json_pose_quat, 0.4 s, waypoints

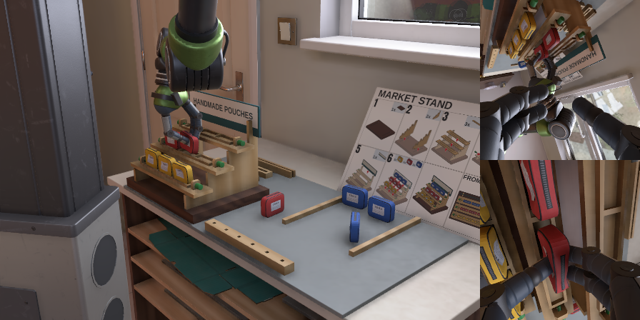R 603 8 1029, 24 -30 -93, 70 -60 37, 8, tips 0 -14 145, 12 11 146, -12 12 146. L 628 305 1174, 11 -92 -38, 91 -6 41, 25, tips 0 22 146, 12 -20 147, -12 -20 147. Base. Camera -649 -429 1419, 92 22 -33, 23 -97 -3
{"right": {"position": [0.603, 0.008, 1.029], "rotation": [0.187, 0.894, 0.404, 0.048], "gripper": 0.008, "thumb": [0.000, -0.014, 0.145], "index": [0.012, 0.011, 0.146], "middle": [-0.012, 0.012, 0.146]}, "left": {"position": [0.628, 0.305, 1.174], "rotation": [0.489, 0.678, 0.480, -0.267], "gripper": 0.025, "thumb": [0.000, 0.022, 0.146], "index": [0.012, -0.020, 0.147], "middle": [-0.012, -0.020, 0.147]}, "base": [0.000, 0.000, 0.000]}

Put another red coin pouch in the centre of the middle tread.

{"right": {"position": [0.607, 0.012, 1.019], "rotation": [0.222, 0.883, 0.413, -0.007], "gripper": 0.006, "thumb": [0.000, -0.012, 0.144], "index": [0.012, 0.010, 0.145], "middle": [-0.012, 0.011, 0.145]}}
